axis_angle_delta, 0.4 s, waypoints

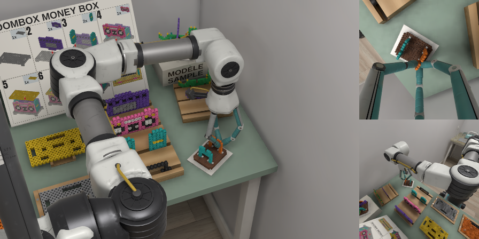R 382 -541 834, -5 -1 -100, 48 -88 -2, 1, tips 0 -9 199, 4 4 199, -5 4 199. Base. Camera -527 -46 2101, 61 -25 -75, -37 -93 1

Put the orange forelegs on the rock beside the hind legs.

position: 0.0 0.0 -0.4; gripper: 0.0; thumb: 0.0 0.1 -0.1; index: -0.1 -0.1 -0.1; middle: 0.1 -0.1 -0.1
base: 0.0 0.0 0.0
